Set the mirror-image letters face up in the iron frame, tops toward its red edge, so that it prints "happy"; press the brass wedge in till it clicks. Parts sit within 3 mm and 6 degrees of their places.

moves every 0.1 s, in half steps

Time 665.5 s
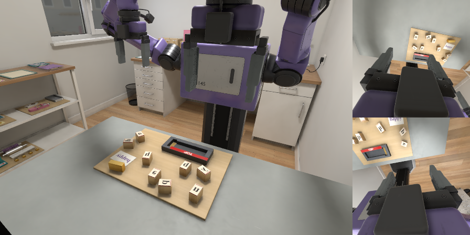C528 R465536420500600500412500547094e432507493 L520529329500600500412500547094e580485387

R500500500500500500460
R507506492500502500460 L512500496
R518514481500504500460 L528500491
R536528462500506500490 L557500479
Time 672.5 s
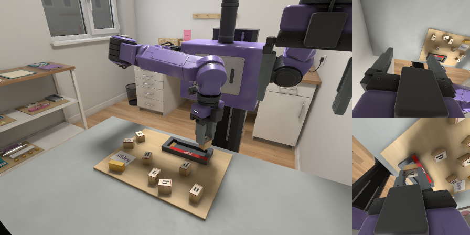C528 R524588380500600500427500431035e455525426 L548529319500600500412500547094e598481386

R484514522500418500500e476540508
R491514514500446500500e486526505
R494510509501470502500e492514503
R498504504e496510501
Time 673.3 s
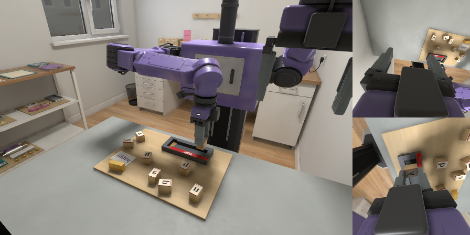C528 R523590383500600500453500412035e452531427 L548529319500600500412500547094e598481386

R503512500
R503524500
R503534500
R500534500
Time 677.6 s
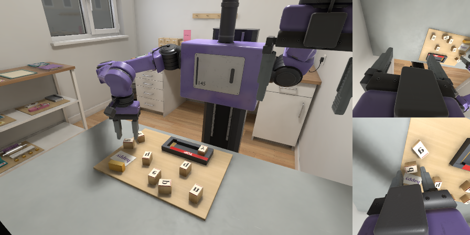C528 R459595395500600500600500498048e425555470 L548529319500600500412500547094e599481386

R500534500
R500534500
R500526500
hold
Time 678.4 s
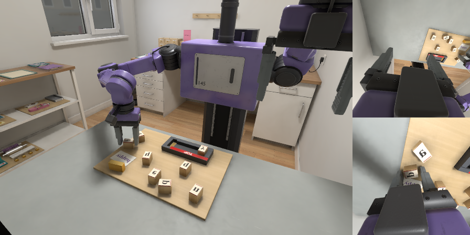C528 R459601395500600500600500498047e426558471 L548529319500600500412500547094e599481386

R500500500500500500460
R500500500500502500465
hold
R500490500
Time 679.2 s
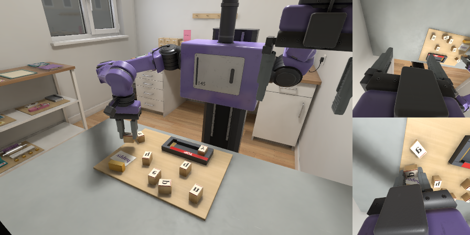C528 R460593395500600500600500492035e425555470 L548529319500600500412500547094e599481386

R571446488500568500500
R595476485500590500500e512464440
R605494483500602500500e517468434
R608500483500608500500e522468430
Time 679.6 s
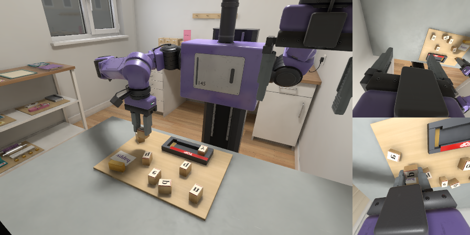C528 R475588392499600500584500446035e427548461 L548529319500600500412500547094e599481386

R609502482500610500500e527462427
R611502483499610498500e533458424
R611500483499610498500e540460424
R611500483499608498500
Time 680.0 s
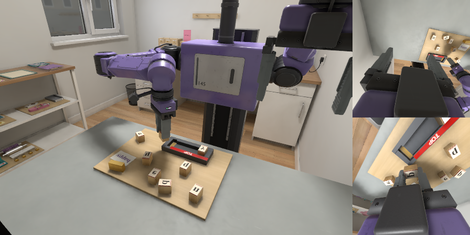C528 R493588389499600500537500407035e432541449 L548529319500600500412500547094e599481386

R608502483499608498500
R608502483500608500500e557448429
R606502484499606498500e563452431
R595504485499594498500e561460441
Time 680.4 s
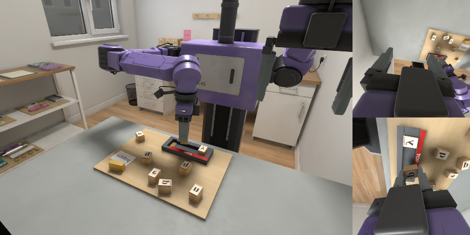C528 R511589387499600500477500403035e441533436 L548529319500600500412500547094e599481386

R570512489499570498500e547476456
R542514493499546498500
R520512497
hold
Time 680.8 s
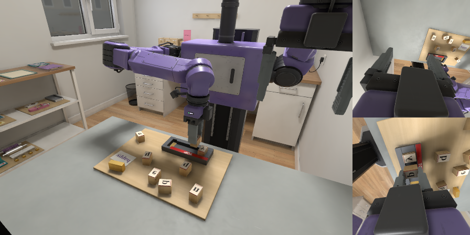C528 R518591386500600500453500412035e447530431 L548529319500600500412500547094e599481386

hold
hold
hold
R500512500
R500524500
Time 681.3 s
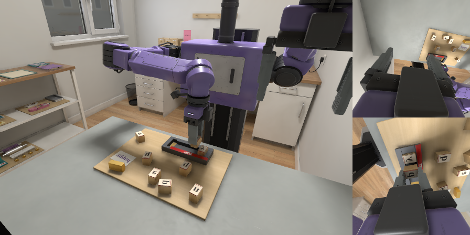C528 R518592386500600500453500412035e447530431 L548529319500600500412500547094e599481386

R500532500
R500534500
R500532500e502522496
R500528500e502522496
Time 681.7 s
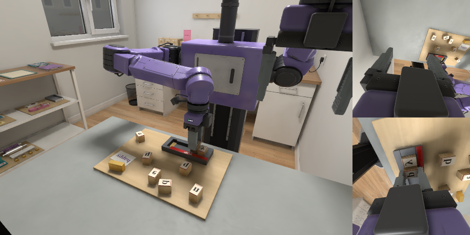C528 R518597385500600500453499412035e447533430 L548529319500600500412500547094e599481386

R504522499e502520496
R506516498
hold
R504504499
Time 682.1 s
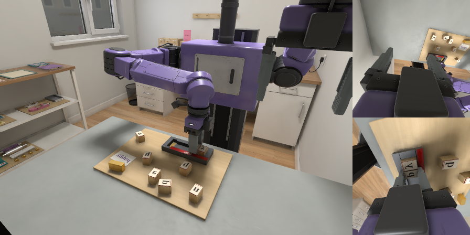C528 R519600385500600500453499412035e448535429 L548529319500600500412500547094e599481386

hold
hold
R501500502502500499513
hold
hold
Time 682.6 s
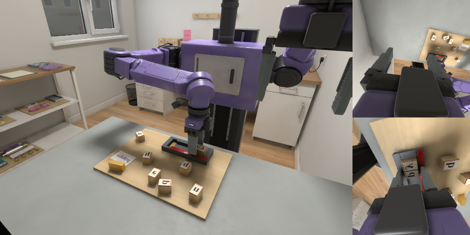C528 R519600385500600500453500412048e448536429 L548529319500600500412500547094e598481386

hold
R500496500
R500480500
R496464495500504500500
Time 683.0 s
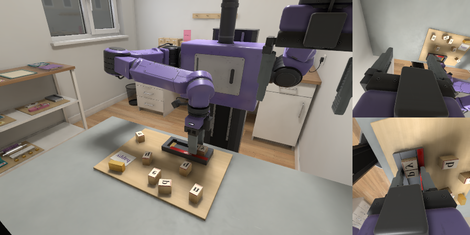C528 R519598385500600500453500412048e448535429 L548529319500600500412500547094e599481386

R480458467498526501500
R460464435500552500500e507470500
R443478405500578500500e512480493
R433490390500590500500e519490485
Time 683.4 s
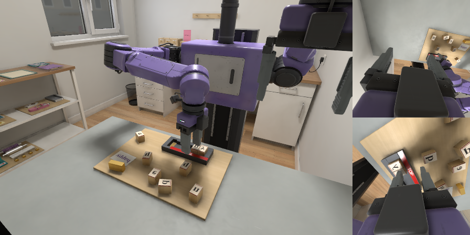C528 R513593375500600500429500429048e449530429 L548529319500600500412500547094e599481386

R428498383500596500500e525492481
R427502382498598501500e535496473
R427504382498598501500e543498470
R429504388498594501500e547500469
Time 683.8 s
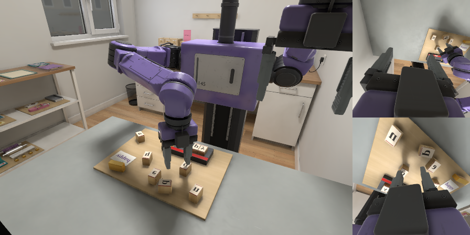C528 R501593356500600501403500477048e454529425 L548529319500600500412500547094e599481386

R442508408498576501500e544506472
R459512436498554501500
R478512464498530501500
hold
